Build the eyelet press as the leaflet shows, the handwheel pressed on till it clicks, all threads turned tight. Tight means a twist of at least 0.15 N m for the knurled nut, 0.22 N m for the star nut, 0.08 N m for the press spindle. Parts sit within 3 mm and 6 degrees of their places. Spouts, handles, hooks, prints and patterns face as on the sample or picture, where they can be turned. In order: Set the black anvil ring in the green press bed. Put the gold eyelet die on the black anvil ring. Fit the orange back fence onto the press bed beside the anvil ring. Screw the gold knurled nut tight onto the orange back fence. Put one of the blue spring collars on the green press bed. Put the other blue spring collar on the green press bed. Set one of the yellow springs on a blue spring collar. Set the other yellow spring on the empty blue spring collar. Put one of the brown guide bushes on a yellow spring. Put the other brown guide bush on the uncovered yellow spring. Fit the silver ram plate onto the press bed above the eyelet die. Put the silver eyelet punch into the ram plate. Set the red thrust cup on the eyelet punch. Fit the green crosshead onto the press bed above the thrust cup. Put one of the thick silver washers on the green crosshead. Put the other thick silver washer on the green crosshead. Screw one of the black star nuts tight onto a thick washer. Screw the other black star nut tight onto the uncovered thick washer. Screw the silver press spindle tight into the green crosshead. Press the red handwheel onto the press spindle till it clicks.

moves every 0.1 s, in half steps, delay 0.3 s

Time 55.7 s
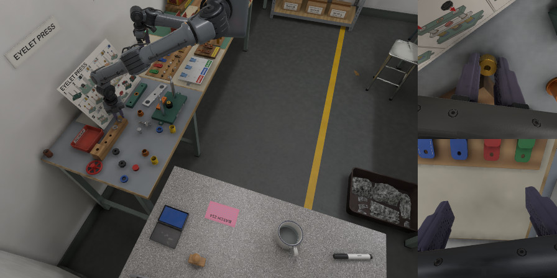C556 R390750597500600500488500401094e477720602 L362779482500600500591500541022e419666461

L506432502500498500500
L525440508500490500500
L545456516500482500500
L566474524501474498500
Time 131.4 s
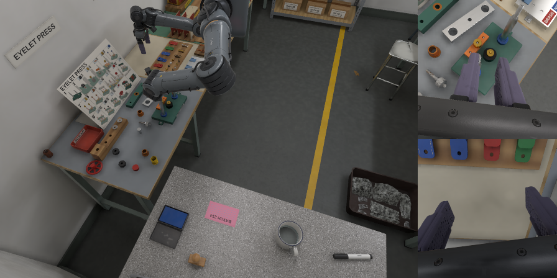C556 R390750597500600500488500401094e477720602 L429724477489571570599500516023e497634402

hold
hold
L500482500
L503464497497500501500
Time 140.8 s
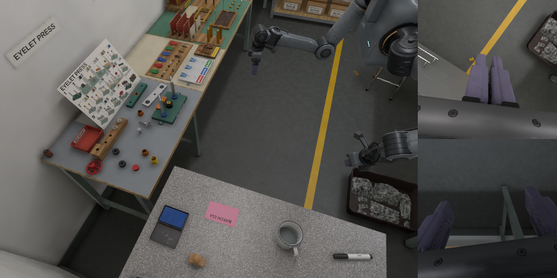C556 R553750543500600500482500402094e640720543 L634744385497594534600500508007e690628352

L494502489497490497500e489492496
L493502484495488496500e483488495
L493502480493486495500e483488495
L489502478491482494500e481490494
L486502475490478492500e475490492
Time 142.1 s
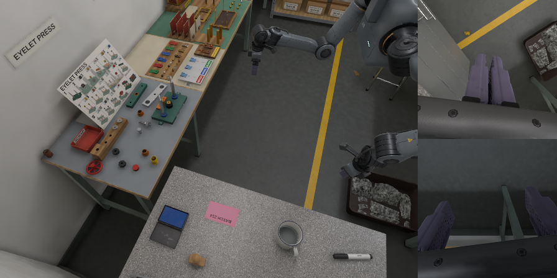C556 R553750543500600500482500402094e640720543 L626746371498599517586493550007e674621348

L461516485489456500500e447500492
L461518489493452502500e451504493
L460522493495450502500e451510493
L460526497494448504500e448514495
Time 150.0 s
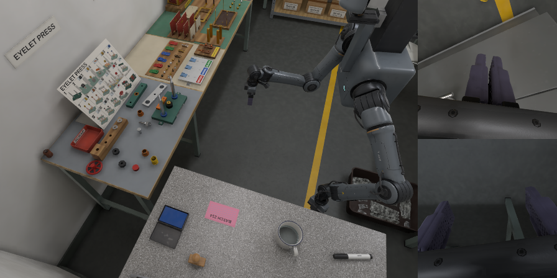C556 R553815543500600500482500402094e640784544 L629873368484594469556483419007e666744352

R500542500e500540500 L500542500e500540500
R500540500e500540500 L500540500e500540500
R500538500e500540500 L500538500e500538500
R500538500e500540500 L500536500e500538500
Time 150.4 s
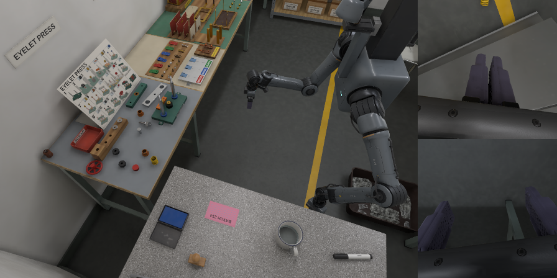C556 R553824543500600500482500402094e640793544 L629883368484594469556483419007e666753352

R500540500e500540500 L500540500e500540500
R500540500e500540500 L500540500e498540499
R500540500e500540500 L500540500e500540500
R500540500e500540500 L500540500e500540500
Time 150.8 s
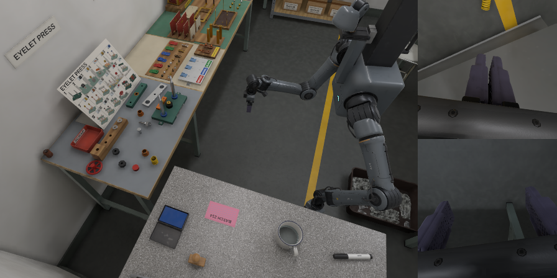C556 R553833543500600500482500402094e640802544 L629891368484594469556483419007e666762352

R500540500e500540500 L500540500e500540500
R500538500e498540499 L500538500e500538500
R500534500e498540499 L500534500e499534497
R500528500e496538499 L500528500e496530494
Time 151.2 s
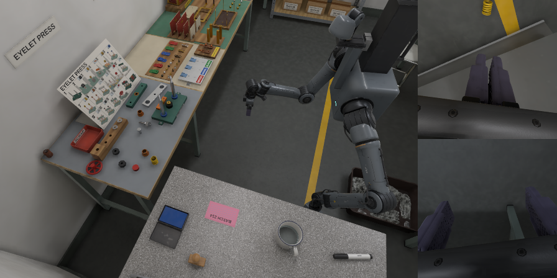C556 R553842543500600500482500402094e640811544 L629900368484594469556483419007e666771352

R500522500e498528499 L498522499e497522497
R500514500e498516499 L498516499e498516499
R500508500e500508500 L500510500
hold
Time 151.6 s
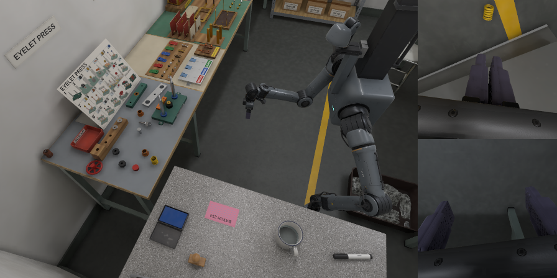C556 R553849543500600500482500402094e640819544 L629907368484594469556483419007e665777351

R500502500
hold
hold
hold
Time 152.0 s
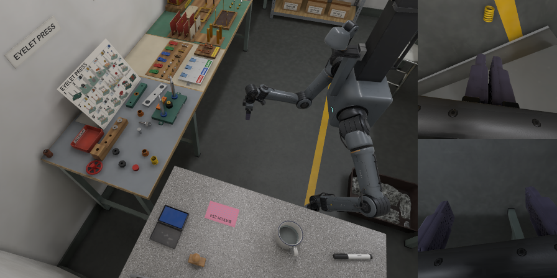C556 R553850543500600500482500402094e640820543 L629909368484594469556483419007e665778351

R500508500e500508500 L500508500e500508500
R500522500e500520500 L500520500e500520500
R500536500e500534500 L500536500e502536501
R500548500e502542501 L500548500e503548503
R502552501e504544501 L499552502e504552506
R502546501e502542501 L502544501e501544503
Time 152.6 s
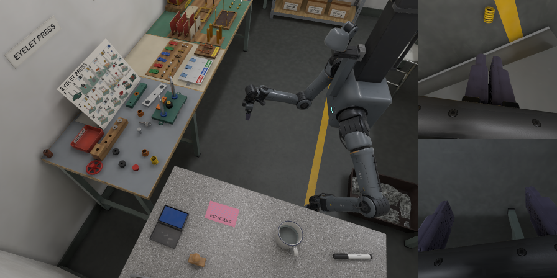C556 R553853543500600500482500402094e640824544 L629912368484594469556483419007e666783351

R500542500e500540500 L502542501e500540500
R498540499e500540500 L500540500e500540500
R498538499e500540500 L498538499e500540500
R500534500e498540499 L500534500e499534497
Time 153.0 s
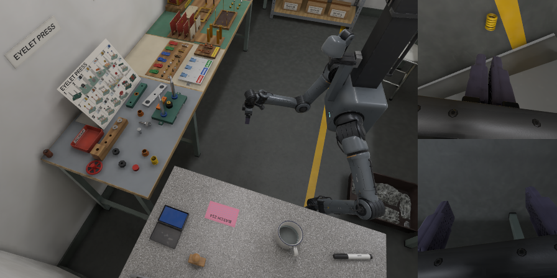C556 R553864543500600500482500402094e640833544 L629923369484594469556483419007e666793352

R500524500e497536497 L500524500e494524493
hold
hold
hold
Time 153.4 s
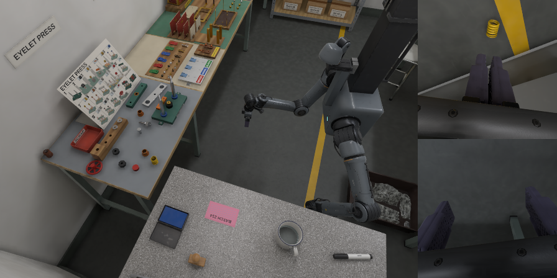C556 R553872543500600500482500402094e640842543 L629931369484594469556483419007e665801351

hold
hold
L498518493500500500540
L495536481500500500540
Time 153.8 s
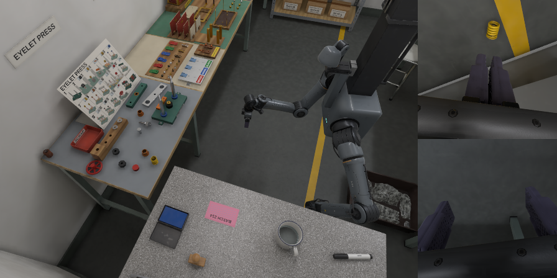C556 R553872543500600500482500402094e640842543 L629931368484594469556483419007e665801351

L492554471500500500540
L490568466500500500540
L489574463500500500537
L489574463
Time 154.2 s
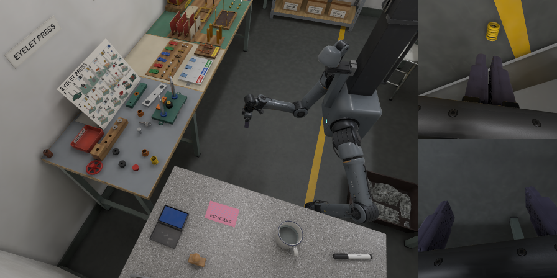C556 R553873543500600500482500402094e640842543 L628937366484594469556483419012e667806354

L490568466
L491560468
L492546476
L494530483
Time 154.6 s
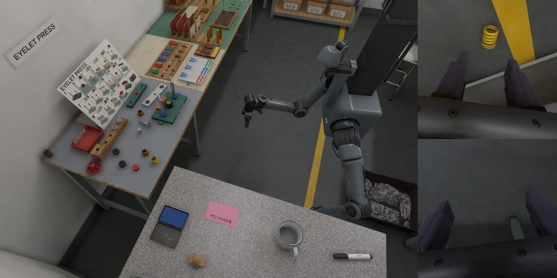C556 R553873543500600500482500402094e640842543 L625953357484594469556483419047e666819363

L499514491
L501504498
hold
hold
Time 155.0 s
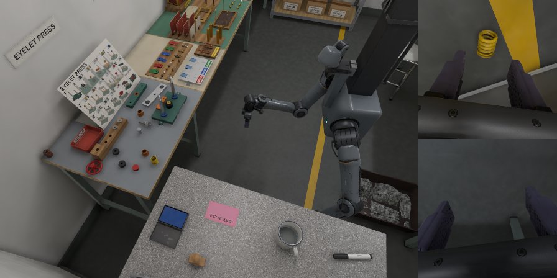C556 R553873543500600500482500402094e640842543 L624962353484594469556483419056e664825368

L498510499500500500487
L499524497498498499500
L495538496497496497500
L494546493
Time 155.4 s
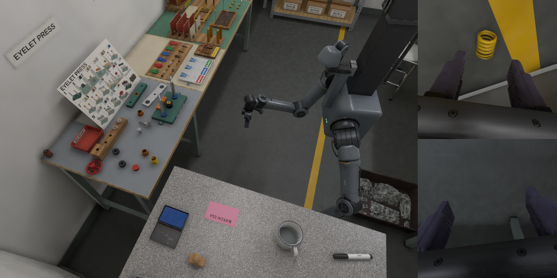C556 R553873543500600500482500402094e640842543 L624962352484594469556483419056e663826369

L494546489498498499500
L494542487
L496534490
L497522492
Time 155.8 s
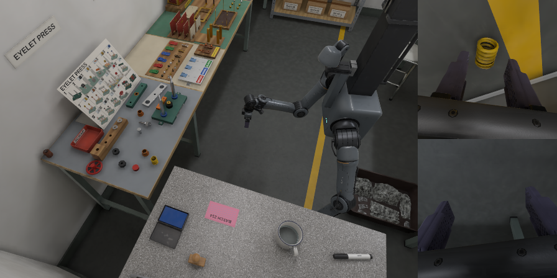C556 R553873543500600500482500402094e640842543 L623971351486593467557481420043e657835379

L498510495
hold
hold
hold
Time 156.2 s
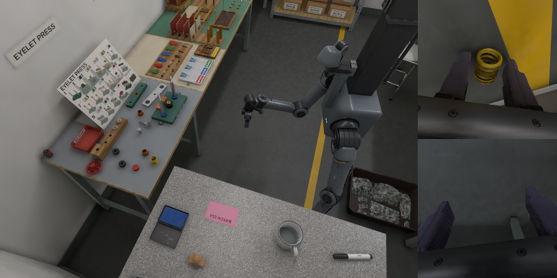C556 R553873543500600500482500402094e640842543 L622978349486593467557480420043e650841389

hold
hold
L500502500
L499504497
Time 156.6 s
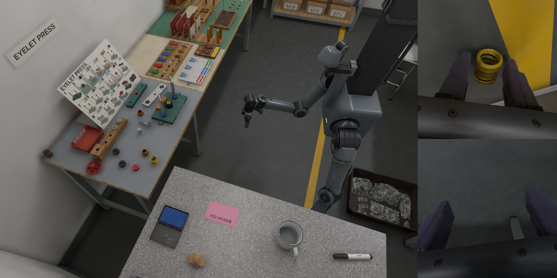C556 R553873543500600500482500402094e640842543 L622978349486593467557480420043e650841389

L499506497
L498506499
hold
L499500502
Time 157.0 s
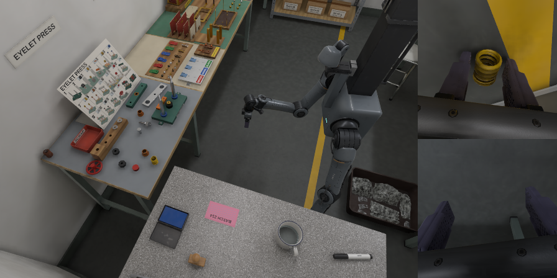C556 R553873543500600500482500402094e640842543 L622978348486593467557480420043e648842391

hold
hold
hold
hold
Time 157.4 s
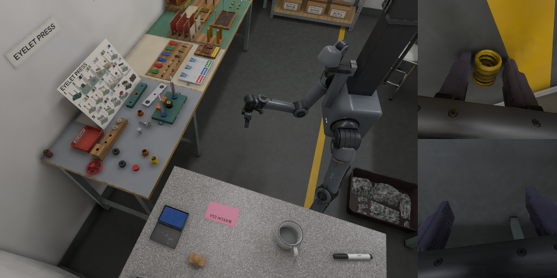C556 R553873543500600500482500402094e640842543 L622978348486593467557481420043e647842392

hold
L500500500500500500481
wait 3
L500500500
hold
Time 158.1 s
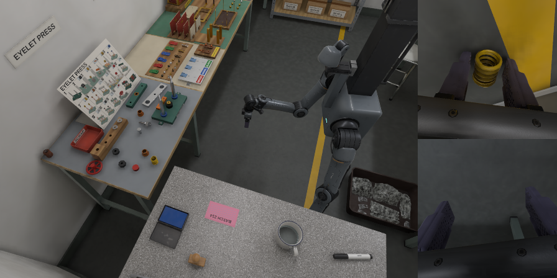C556 R553873543500600500482500402094e640842543 L622978348486593467557480420032e647842392

hold
L500500500500500500490
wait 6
L502488505
L504474510
L510458513
L512446518
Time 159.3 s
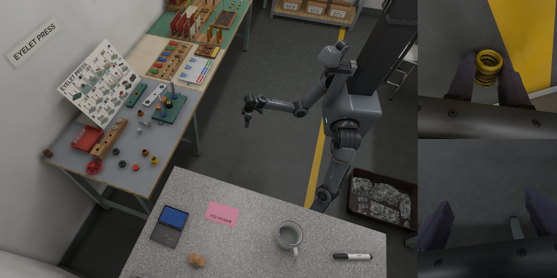C556 R553873543500600500482500402094e640842543 L622978349486593467557480421031e650841389

L509440525
L506438533
L507434537
L509430538e522442449
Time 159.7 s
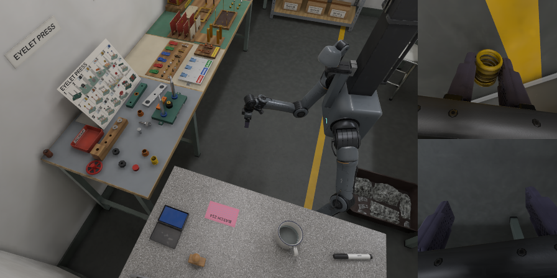C556 R553873543500600500482500402094e640842543 L625966353486593466557480421031e663830373

L511426537
L513424537
L514424540
L512428541
